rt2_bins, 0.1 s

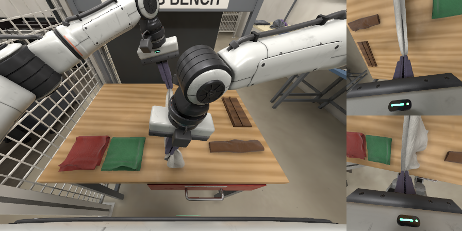R 305 11 1036, 5 19 -98, 0 -98 -19, 3. L 570 16 1089, 7 -22 -97, -1 97 -22, 2. Base. Head 0 49. Camera 148 0 1373, 66 0 -75, 0 -100 0

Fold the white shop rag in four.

0 128 134 119 125 129 127 249 127 134 121 131 127 128 251 128 128 128 128 128
